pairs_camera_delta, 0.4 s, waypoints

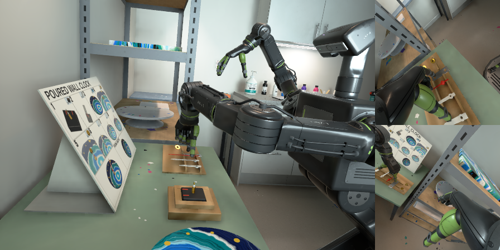R 202 -228 1136, -9 97 24, -99 -8 -7, 96, tips 15 -12 123, 21 106 124, 4 106 125, -13 107 122, -28 104 102. L 9 91 887, -6 100 4, 11 4 -99, 71, tips 15 12 123, 15 -105 124, 6 -43 74, -10 -40 66, -21 -39 60. Base. Camera 1181, 9 -97 -24

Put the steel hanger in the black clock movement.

R: position x=+0 y=+0 z=+0 rotation rx=+0.1 ry=+0.0 rz=+0.0 | L: position x=-11 y=+14 z=+3 rotation rx=+0.0 ry=+0.3 rz=+0.5 grip=-1 thumb thumb_x=+0 thumb_y=+0 thumb_z=+0 index index_x=+0 index_y=+0 index_z=+0 middle middle_x=+0 middle_y=+0 middle_z=+1 ring ring_x=+0 ring_y=+0 ring_z=+1 little little_x=+1 little_y=+0 little_z=+0 | base forward=+0 left=+0 turn_left=+0.0
